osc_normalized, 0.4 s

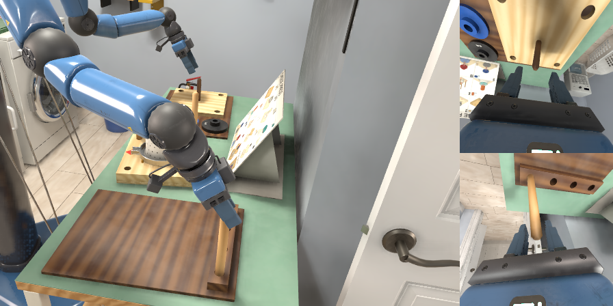R 611 -552 202, 49 9 -86, -18 98 0, 36. L 531 405 168, 49 -9 -86, 17 98 0, 55. Base. Camera 529 -1092 664, 11 85 -51, 99 -8 9

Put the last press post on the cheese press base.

[0.001, 0.000, 0.002, 0.000, 0.000, -0.007, 0.96, 0.000, 0.000, 0.000, 0.000, 0.000, 0.000, -0.17, 0.000, 0.000, 0.000]
